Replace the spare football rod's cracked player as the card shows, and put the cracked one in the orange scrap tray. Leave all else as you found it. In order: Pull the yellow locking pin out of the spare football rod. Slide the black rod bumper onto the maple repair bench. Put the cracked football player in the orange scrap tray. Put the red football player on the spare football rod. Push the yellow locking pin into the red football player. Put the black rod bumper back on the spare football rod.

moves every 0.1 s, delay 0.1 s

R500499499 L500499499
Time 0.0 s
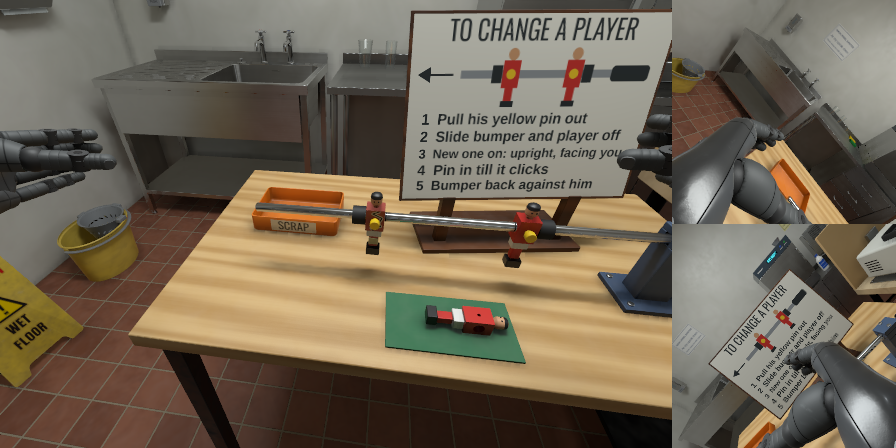C536 R565527311431511571572504569096t515488623i521606624m504606625r487607622l472604602e616590259 L431536329576518563565490425096t515512623i521394624m504394625r487393622l472396602e368579242

B500501494
B500504480
B499507461
B499510447
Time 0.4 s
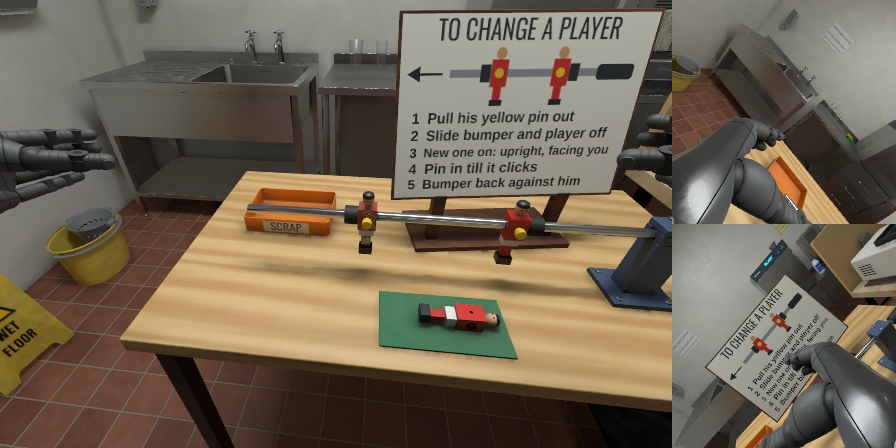C536 R565527311431511571572504569096t515488623i521606624m504606625r487607622l472604602e616590261 L431536329576518563565490425096t515512623i521394624m504394625r487393622l472396602e367579240

B499511442
B499511446
B499508456
B499505472
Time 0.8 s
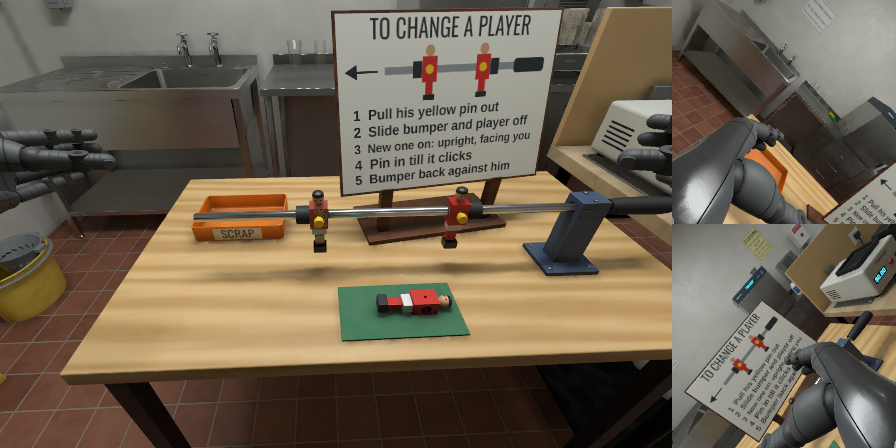C536 R565527311431511571572504569096t515488623i521606624m504606625r487607622l472604602e616590262 L431536329576518563565490425096t515512623i521394624m504394625r487393622l472396602e368579240

hold
hold
hold
hold
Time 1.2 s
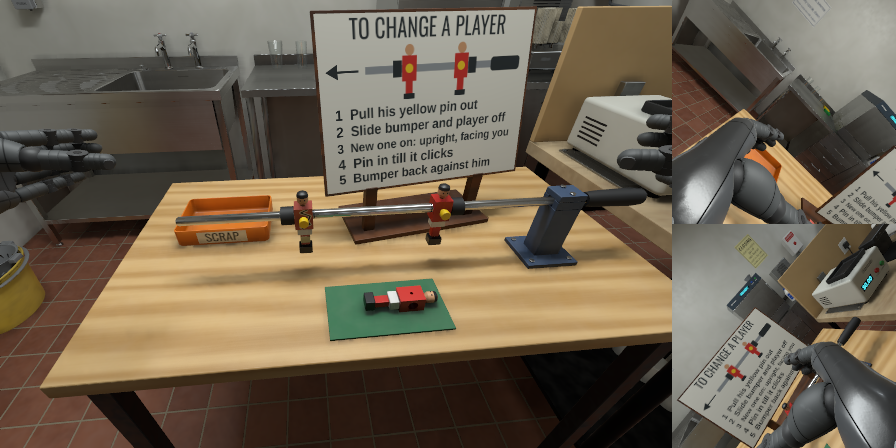C536 R565527311431511571572504569096t515488623i521606624m504606625r487607622l472604602e616590260 L431536329576518563565490425096t515512623i521394624m504394625r487393622l472396602e368579242

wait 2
Ri501500500r500495501
Rm501500500r500472499l501485506
Ri502500500m502500500r501440477l505454502
Rr502443452l507438477
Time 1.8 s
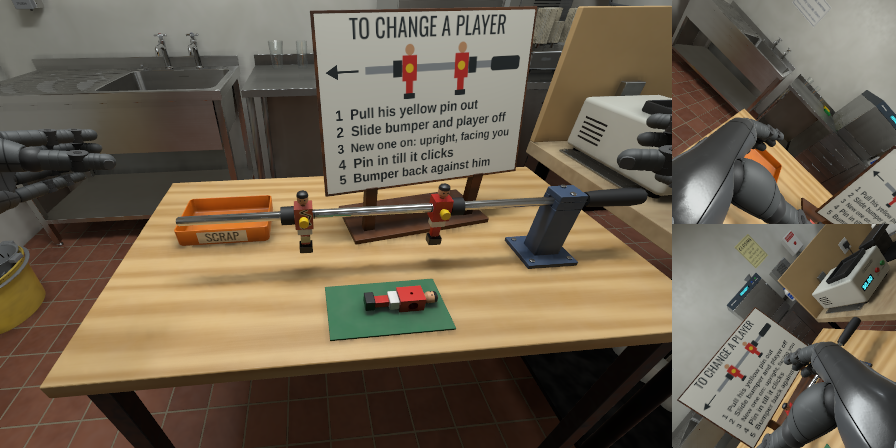C536 R565527311431511571572504569096t515488623i522605624m504606625r487596623l472600604e617590260 L431536329576518563565490425096t515512623i521394624m504394625r487393622l472396602e368579242

Rr505469448l506455454
Rr502494470l504484459
Rr500500493
Rr500500498l501500497
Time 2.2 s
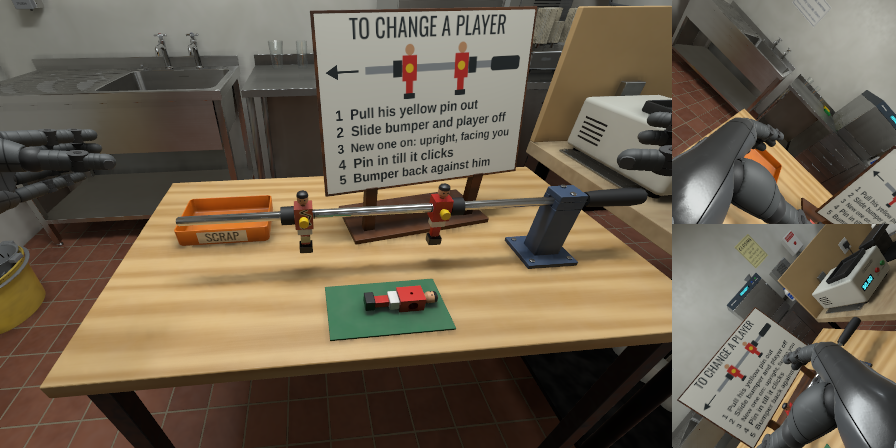C536 R565527311431511571572504569096t515488623i523606624m506606625r490540569l478538566e617590260 L431536329576518563565490425096t515512623i521394624m504394625r487393622l472396602e368579242

Rr500500498l501500498
Li498500500m500513500r500505501
Li496500500m500539491r500528499l501515506
Rl500500499 Li495500500m501556468r501560478l505546502
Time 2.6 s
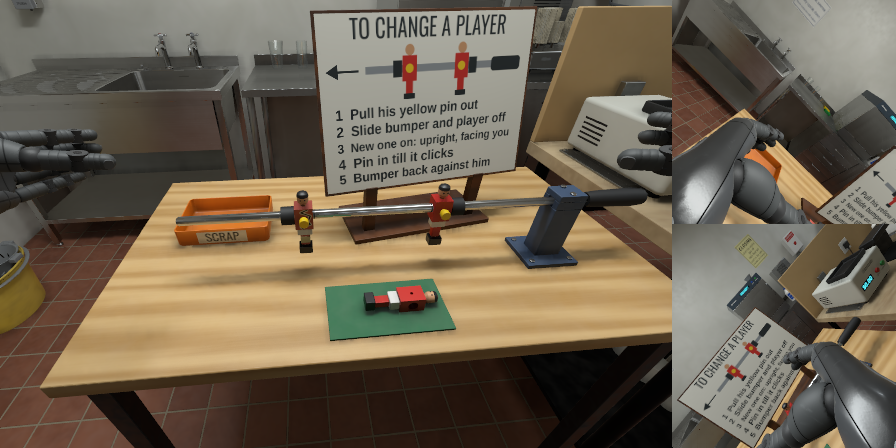C536 R565527311431511571572504569096t515488623i523606624m506606625r490540567l479539561e617590260 L431536329576518563565490425096t515512623i521394624m504397625r487394622l472396602e368579242

Lm502544454r502557452l507562477
Li498500500m502521461r505531448l505545454
Lm501505481l504516459
Lm500501494r500500490l501501482
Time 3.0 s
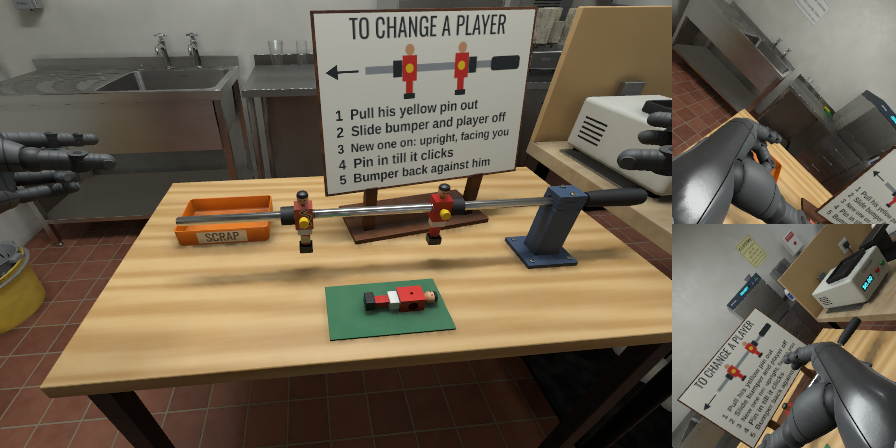C536 R565527311431511571572504569096t515488623i523606624m506606625r490540566l479539560e617590260 L431536329576518563565490425071t515512623i516396624m506456581r490460577l478461581e368579242

Lr500500498l500499494
R498501500499499501500t500504501i500493501m500496500 L501499500500500501500t500496501i500504501m500500499l500500497
R492504502497498505500t500510501i500487501m500490500 L502500500500500503500t500490502i500510502
R483510505493496511500t500511501i501486501m500488500 L503502501500500505500t500488501i500511501
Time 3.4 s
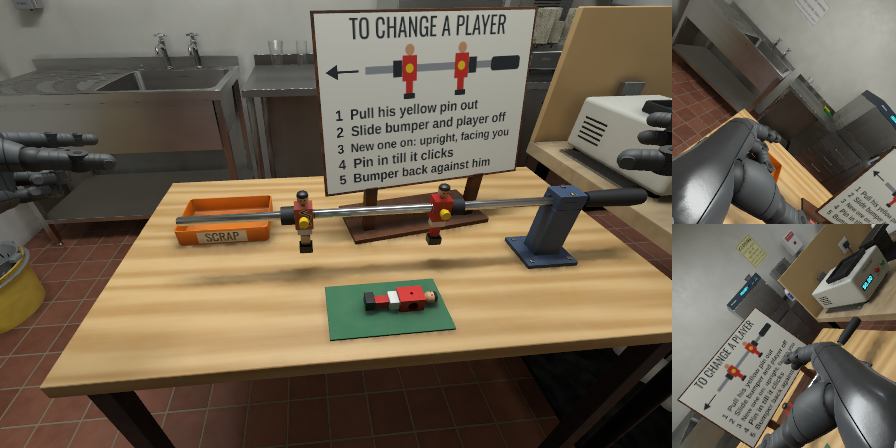C536 R565527311431511571572505569096t515489623i523603625m506605625r490540566l479539560e616590260 L431536329576518563565490425070t515511623i515396624m506456575r490460567l478461561e368579242

R470518508488493518500t500513500i501489500m500488500e489505510 L505505501500501509500t500487500i500513500
R460525512483491525500t500512500i500489500m500488500e484509514 L507507502501501513500t500490500i500511500
R454530514479490529500t500512500i500489500m500488500e473515520 L508508503501502516500t500489500i500511500
R452531515476491529500t500513500i500489500m501488500e468517522 L508509503500502517500t500495500i500505500
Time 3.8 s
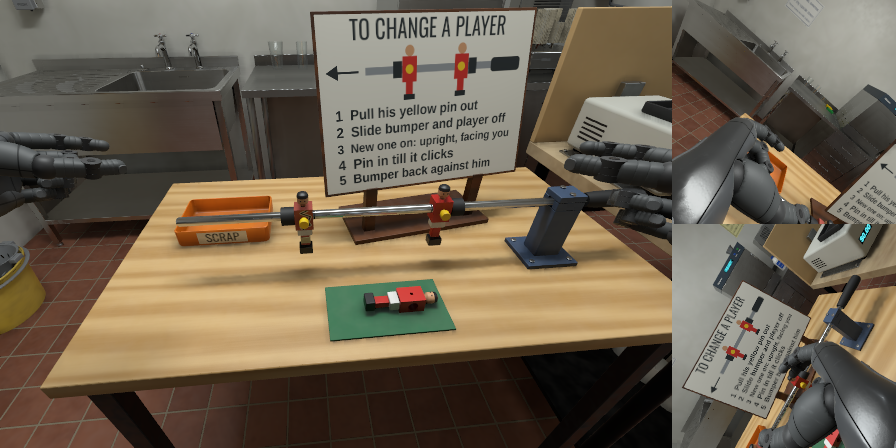C536 R554533314423505564562531572068t515505624i524586626m506590625r490540566l479539560e612593264 L433538330573527562565498424046t515496625i515412625m506456574r490460567l478461560e368577243

R452530515474492528500t500511500i500495500m501489500e472512518 L507508504500502518500t500496500i500504500
R454528514472493527500t500503500i500496500m500495500e470512516 L508508503500502518500t500497500
R457528513472495525500t500502500m500496500e464516516 L509509503500502518500
R459526514472498524500i500497500e460516515 L508508503500503518500t500496500i500506500r500500499
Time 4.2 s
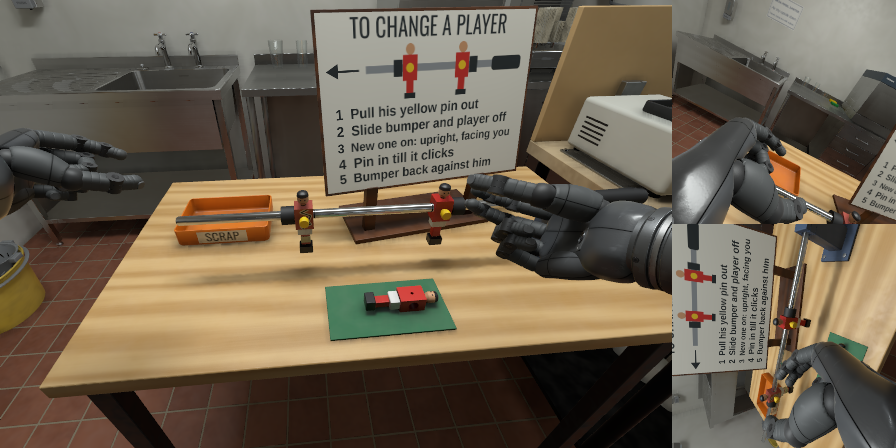C536 R535545320417494555533574559044t515517624i524576626m507576625r490540566l479539560e600598271 L436543332567544560562513422036t515489625i515419626m506456574r490460567l478461560e369575247

R460526513472500522500t500509499i499495499m500495499r500500498l500501498e471510511 L508509503500503519500t500501500i500501500
R462524512472503521500t500502500i500499500m500499500r499500500l500501500e475507509 L507509503499503519500t500499500
R465522511473506520500i500501500m500501500 L507509502499503519500
R467521511474509519500r500500501l500500501 L507509503499503519500t500499500
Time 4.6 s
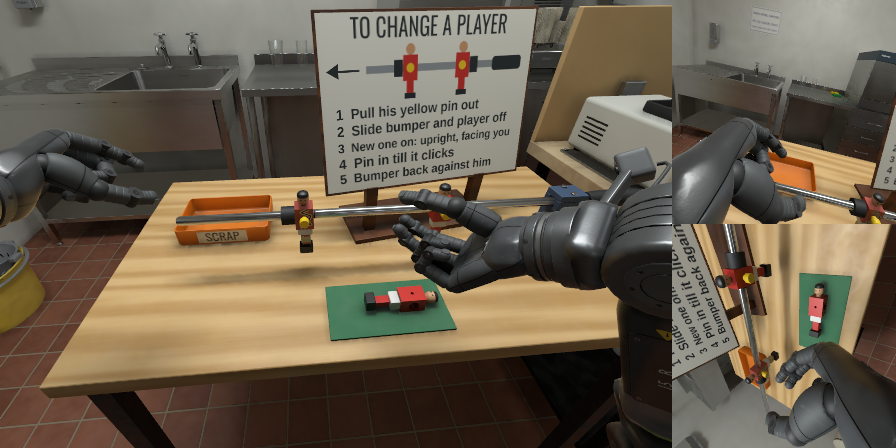C536 R518556326419490558505597525035t515522624i523572625m506572625r490540565l479540559e587603276 L438548333555560558553528420033t515487625i515421626m506456574r490460566l478461560e371573253

R468520511475511518500 L507510503499503519500
R469519511476514518500e472507503 L507510504499502520500
R470518511477517519500e486501503 L506510504499502520500
R473517510478520520500e496497504 L506510503498503520500
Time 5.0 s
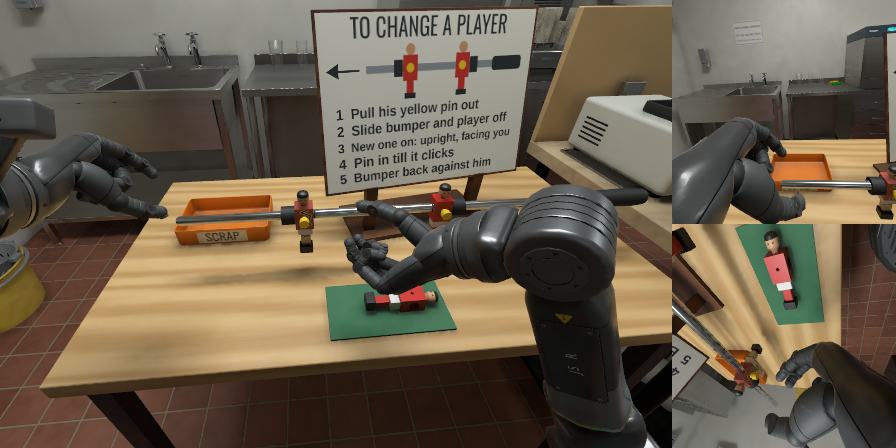C536 R505564331431493572481598491039t515520624i524574625m507574625r490540566l478540560e573608278 L440553335540574555541539418033t515487625i515420626m506456574r490460566l478461560e374572258

R475516510480522520500e498496505 L506511503497503520500
R477515510482523521500e497495505 L506511504498503521500
R479514511485525522500e496496504 L506512504498503521500
R482513511487525522500e494497504 L505511504497503520500
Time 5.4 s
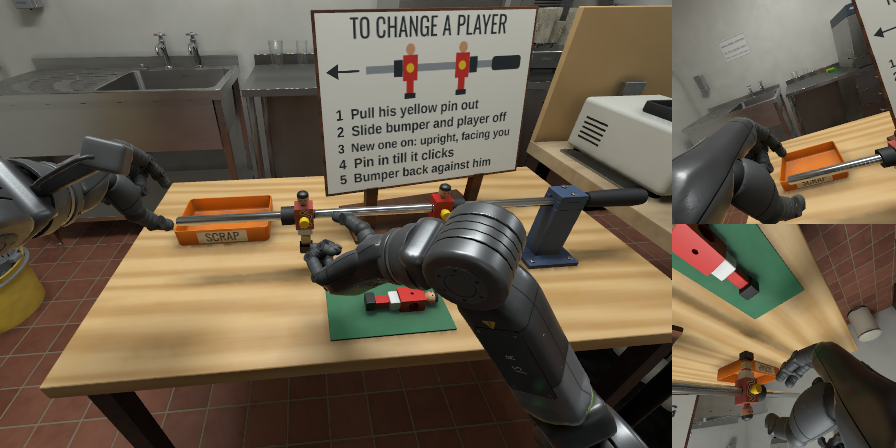C536 R495572336456501590450583475039t515520624i524574625m507574625r490540566l478540560e571606280 L441558337519584551526546415033t515487625i515420626m506456574r490460566l478461560e377571264

R486509509490522520500e494497504 L504509503497502518500
R490507507493518517500e495497503 L503507502498502514500
R495503505496512512500e498497502 L502504501499501509500
R498501502498507507500e499498501 L502502500499501505500
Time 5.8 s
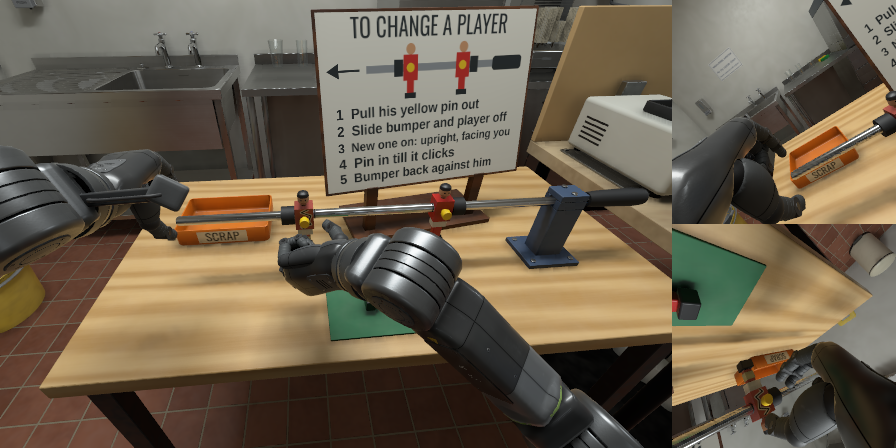C536 R490577341485508599424562483039t515520624i524574625m507574625r490540566l478540560e568605281 L442562338500588547511547412033t515487625i515420626m506456574r490460566l478461560e380570269

R500499500
hold
hold
R501499499
hold
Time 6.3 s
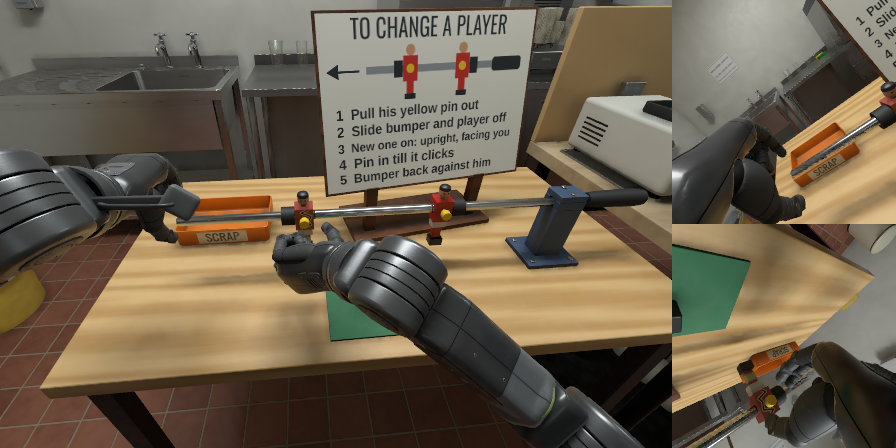C536 R489578342491509599419557487039t515520624i524574625m507574625r490540566l478540560e568605282 L442563338496589546508547412033t515487625i515420626m506456574r490460566l478461560e380569269

R502498498 L502497498
hold
hold
hold
R497499505t500502500i500499500m500499500e503492505
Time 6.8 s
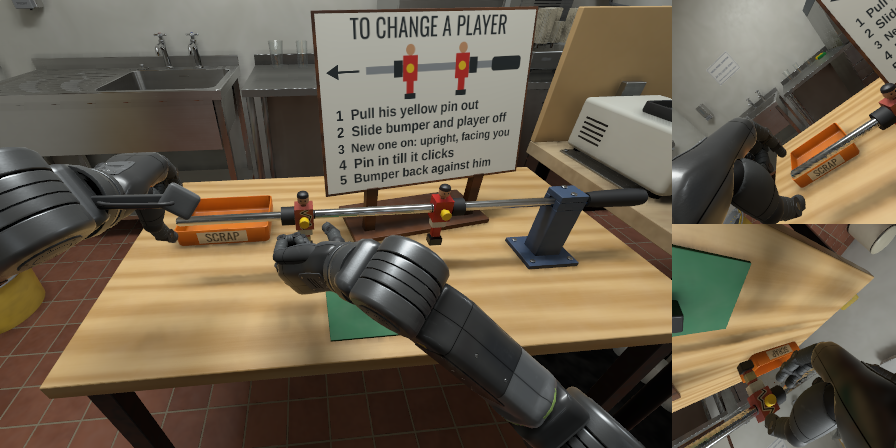C536 R489577342490509599419557487039t515520624i524574625m507574625r490540566l478540560e568605282 L442563338496588546508547412033t515487625i515420626m506456574r490460566l478461560e381569270

R493499511t500506500i500495500m500495500e505485510
R492499517500499500500e507480512
R493500519t500505500i500495500m500495500e506481511
R496499518t500504500i500495500m500495500e504486507
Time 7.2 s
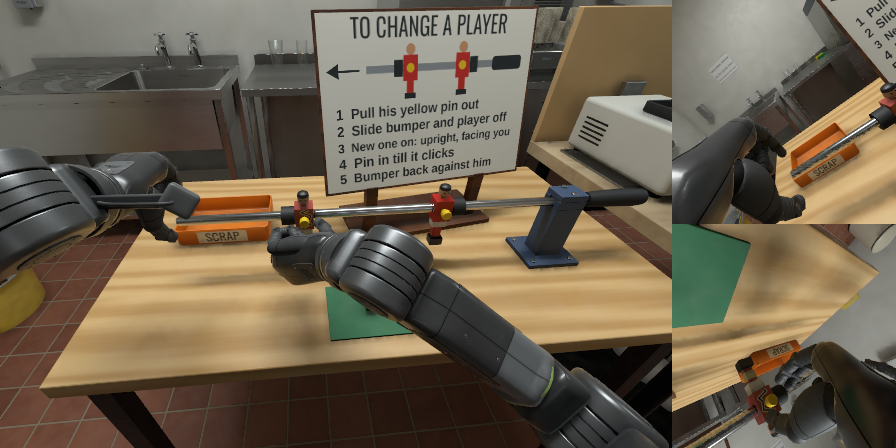C536 R486577347490509599419557487030t515525624i524569625m507570625r490540566l478540560e570600285 L442563338496588546508547412033t515487625i515420626m506456574r490460566l478461560e381569270

R498500513t500504500i500495500m500495500e500493504
R500499506t500504500i500495500m500495500
R500499502t500504500i500495500m500495500
Rt500504500i500495500m500495500
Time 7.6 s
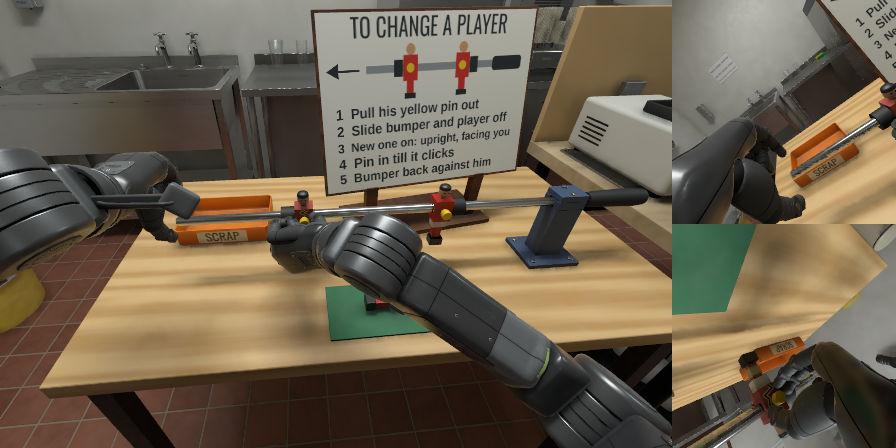C536 R485578351490509599419557486019t515529624i524563626m506564625r490540566l478540560e570596287 L442563338496589546508547412033t515487625i515420626m506456574r490460566l478461560e381569270

Rt500504500i500494500m500495500
Rt500505500i500494500m500495500
Rt500503500i500498500m500495500
Rt499500500i500500499m500495500
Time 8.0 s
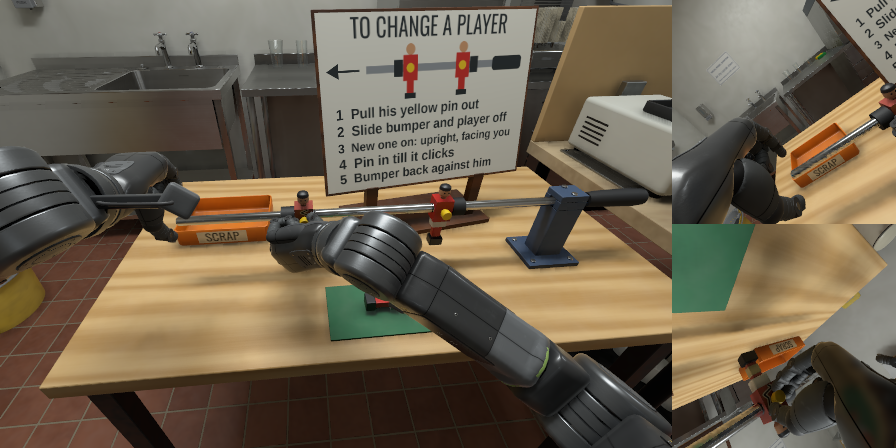C536 R485578352490509599419557486010t515533625i524558626m507558626r490540566l478540560e570596287 L442563338496588546508547412033t515487625i515420626m506456574r490460566l478461560e381569270

Rt500505499i499495499m500498499
Rt501513496i498491498m499496497r500500498l501500498
Rt502518494i498489497m499494496r500500497
Rr500500497l501500497
Rt502517494m500494497r500500497
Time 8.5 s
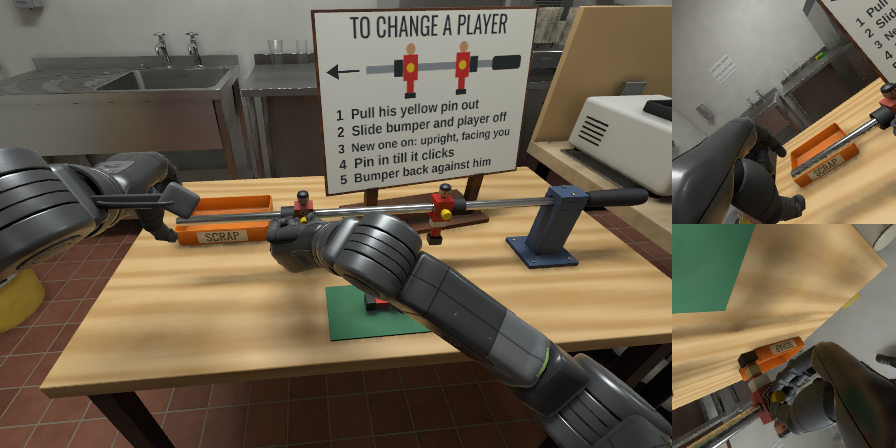C536 R485578352490509599419557486007t515534625i524557626m506556625r490540564l479540558e570596287 L442563338496588546508547412033t515487625i515420626m506456574r490460566l478461560e381569270

Rt502517494i498489496m500493497r500500497l500500498
R501499498t502518494r500500497l500500498
R500499496r500500497l500500498
R500499494r500500497l500501498
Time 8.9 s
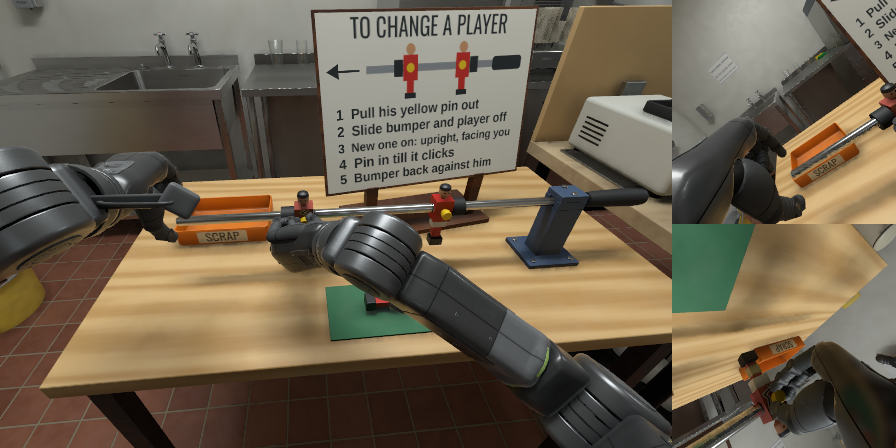C536 R485578352490509599419557486006t515535624i525557626m506555625r490540560l479540555e570596287 L442563338496588546508547412033t515487625i515420626m506456574r490460566l478461560e381569270

R500499492t502520493i497489496l500501498
R501499489t503522492i496487495m499491496r500501498l500501498
R502498487t503522491l500501498
R503498481r500501499
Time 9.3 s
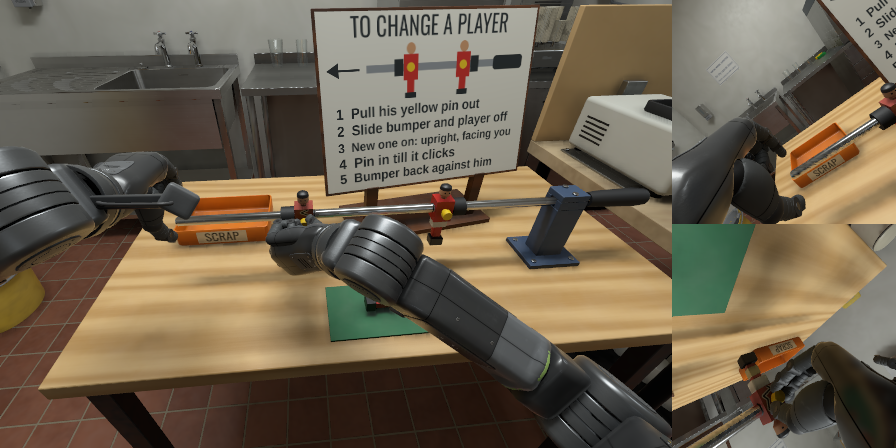C536 R485578350490509599419557486006t515535624i524557626m506555625r490540558l478541552e570596286 L442563338496589546508546412033t515487625i515420626m506456574r490460566l478461560e381569269

R504498475r499501499l500501499
R508498475
R515496480
R527491489t503521492i497486494r500502499
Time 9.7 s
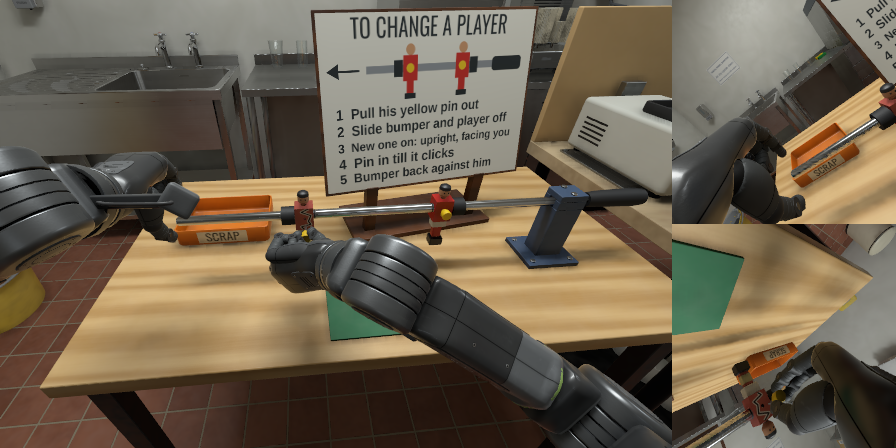C536 R487577341489509599419557486005t515535624i524557626m506555625r490541557l478542551e572598285 L442563338496588546508547412033t515487625i515420626m506456574r490460566l478461560e381569270

R540487497e535493493
R550484503e543489490 L506499500501500501500
R554481505e546487486 L515500503502500501500
R555481505e544487483 L526502508503499501500
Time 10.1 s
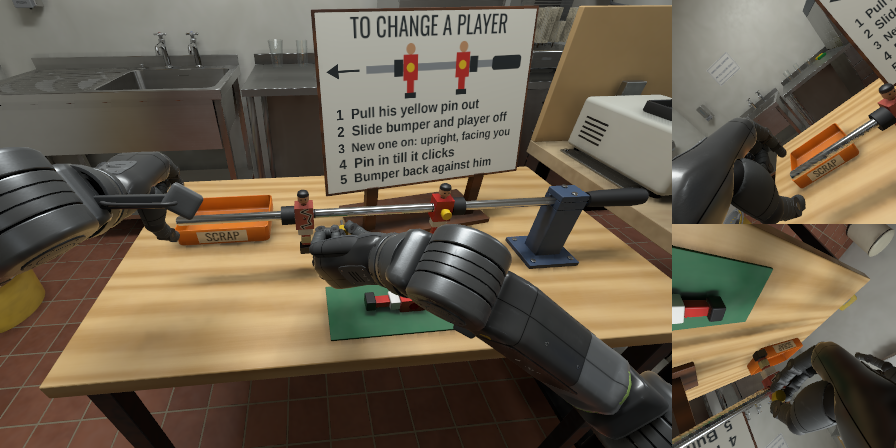C536 R504572340490509599419557486005t515535624i524557626m506555625r490543556l478542551e584596282 L443563339496588547508547412033t515487625i515420626m506456574r490460566l478461560e381569270

R555481505e543487481 L537505512503499500500
R555482505e541487479 L545507515504499500500
R555481505 L548506516505499501500
R555481505 L549506516506500501500
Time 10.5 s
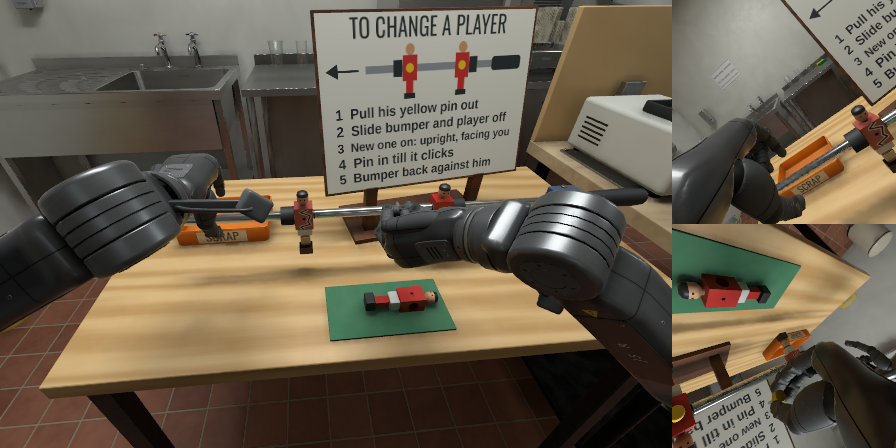C536 R525565343489509599419557486005t515535624i524557626m506555625r490543556l478542551e601591275 L458565344495586551509551415033t515486625i515420626m506456574r490460566l478461560e391572280

R554482504 L547506515505500501500
R545484503 L540505513504500501500e534501519
R535487503501500500500 L530503509503500500500
R521492502 L517502505503500500500
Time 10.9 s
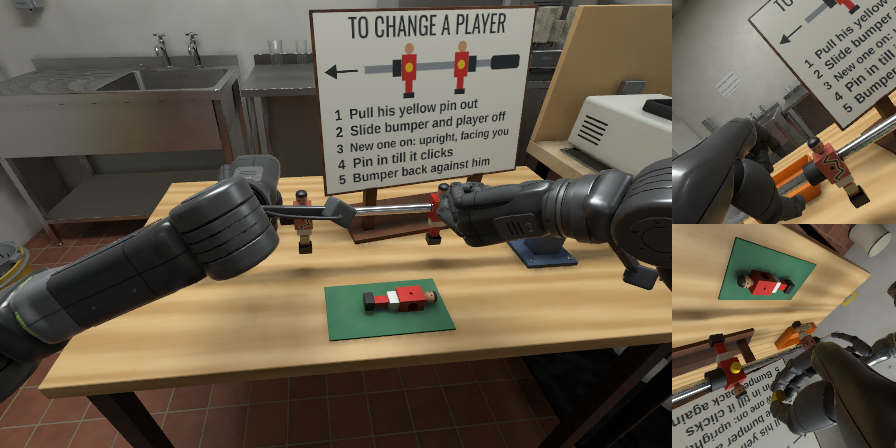C536 R545559345489509599419557486005t515535624i524557626m506555625r490543556l478542551e614585265 L475568351493583556508556418033t515486625i515420626m506456574r490460566l478461560e407573290

L506501502
R501498499 L500500500
hold
hold
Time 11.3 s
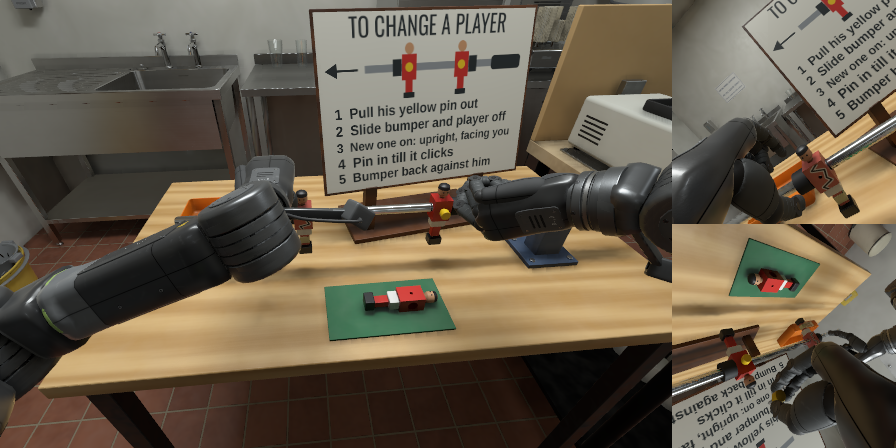C536 R549558345489508599419557486005t515535624i524557626m506555625r490543556l478542551e617584263 L478568352493582557508558419033t515486625i515420626m506456574r490460566l478461560e411573292

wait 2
R498499499 L498499499
hold
L498499499
hold
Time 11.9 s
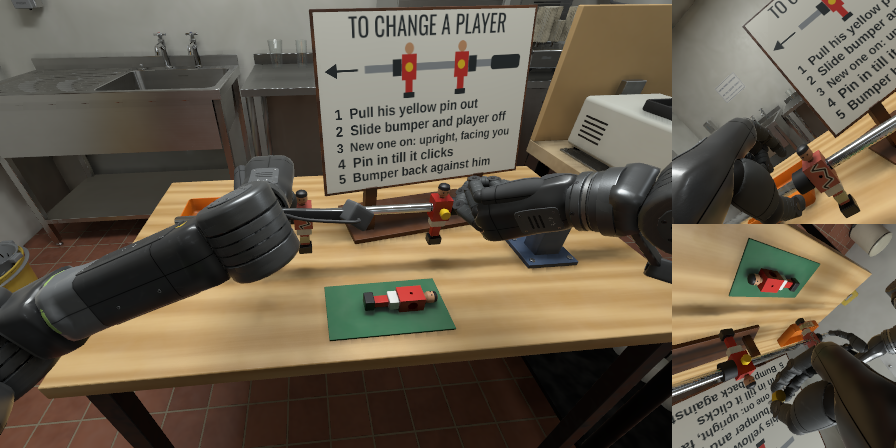C536 R548558345489508599419557486005t515535624i524557626m506555625r490543556l478542551e616584263 L478568352493582558508558419033t515486625i515420626m506456574r490460566l478461560e410574292

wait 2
Ri496485494 L498508505t500495500i500505500
L498516511
R498499499 L497521513t500495500i500505500
L498517511500500499500t500496500i500505500
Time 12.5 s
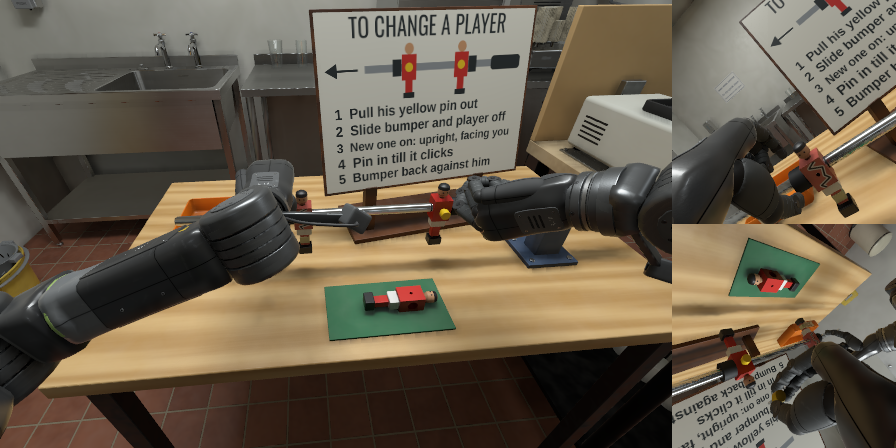C536 R548558345489508599419557486005t515535624i524557626m505555625r490543556l478542551e616584263 L477571354493582557508558419028t515483625i515424626m506456574r490460566l478461560e410575291

L498510507t500496500i500505500
Lt500496500i500505500
L499499499500500500500t500495500i500505500
Lt499495500i499505500
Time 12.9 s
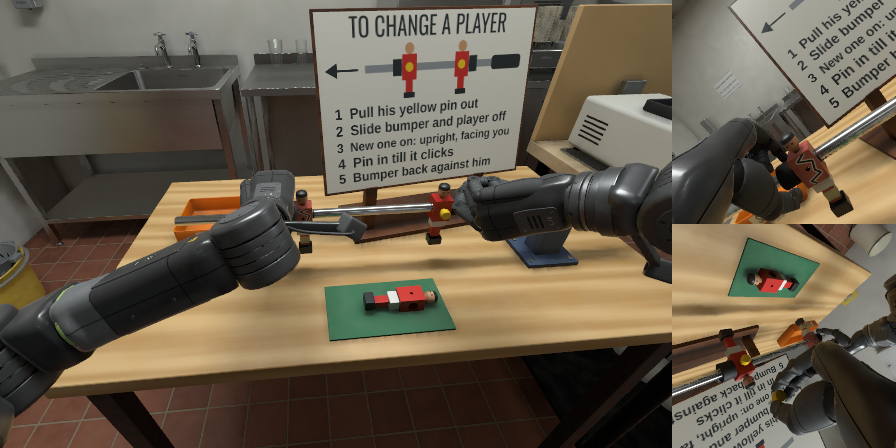C536 R548558345489508599419557486005t515535624i524557626m505555625r490543556l478542551e616584263 L477577357494582557509558419020t515478625i516430626m506457574r490460566l478461560e410578290

Lt500495500i500506500
Lt500495500i500501500
Lt500495499i500506499
Lt501489497i501512496m500500498r500500498l501499498
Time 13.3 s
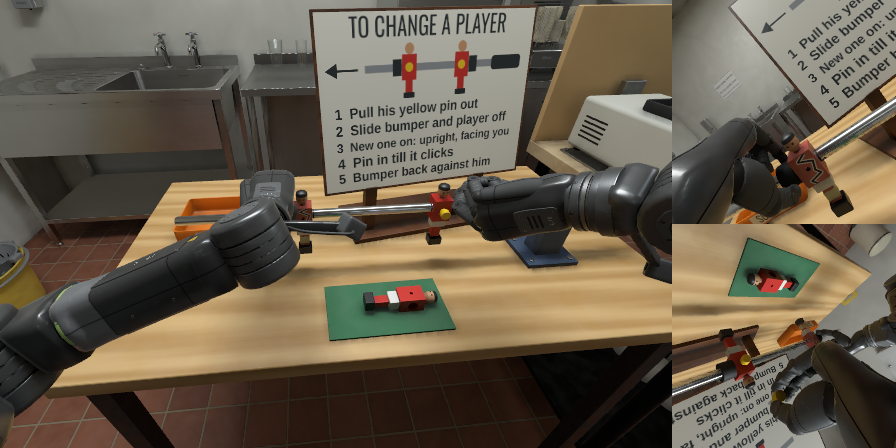C536 R548558345489508599419557486005t515535624i524557626m505555625r490543556l478542551e616584263 L477576357494582557509558419015t515474625i515432626m506457574r490460566l478461560e410578290

Lt501484495i502519494m500500497r500500497
Lt502483495i503519494m500500497r500500497l501499497
Li503518495m500500497r500500497
L495499498t501483495m500500497r500500497l500500498
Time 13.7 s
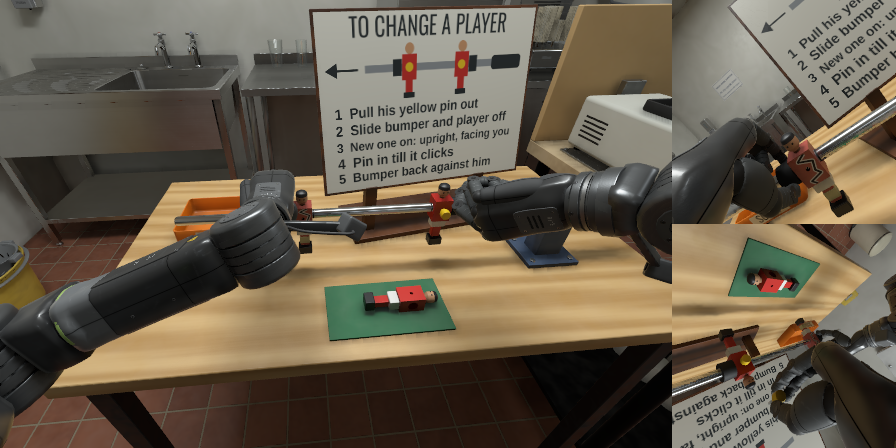C536 R548558345489508599419557486005t515535624i524557626m505555625r490543556l478542551e616584263 L477576357494582557509558419013t515473624i515434625m506456571r490460563l479460557e410578290

L486499497m500500497r500500497l500500498
L473499496m500500497r500500497l500500498e476497488
R499498499 L461498495e465496481
L452498494m500500497r500499497l500499498e459497474
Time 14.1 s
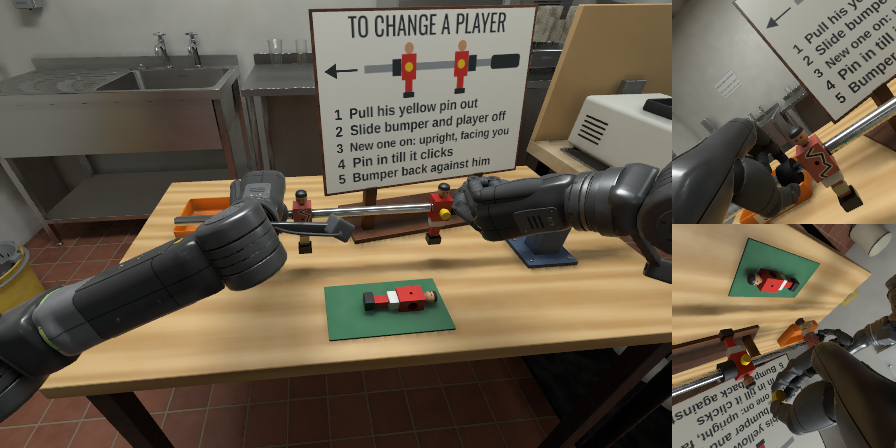C536 R548558345489508599419557486005t515535624i524557626m505555625r490543556l478542551e616584263 L472577357494582557509558419013t515473624i515434626m506456568r490460560l479460554e405578288

L446499493e456497468
L444499493m500500497l500499498e456495464
L443499493i503518494m500499498r499499499e457493460
L444499493e461491458
